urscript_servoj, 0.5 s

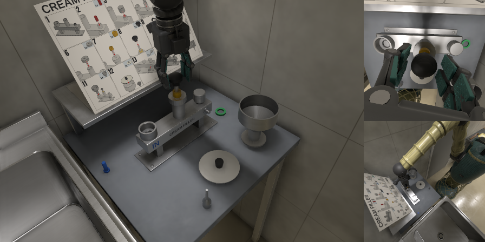R joints 149 4 -10 90 2 -59 10, 789 -349 246, 0 0 -100, -37 -93 0, 57. Torso joints 540. Camera 341 87 666, 51 -51 -69, -75 -66 -7
servoj([2.6026, 0.0731, -0.1678, 1.5690, 0.0268, -1.0316, 0.1809])
rq_move(126)
set_torso([0.540])

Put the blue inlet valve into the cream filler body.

servoj([2.6269, 0.0633, -0.1629, 1.5456, 0.0266, -1.0803, 0.1818])
rq_move(123)
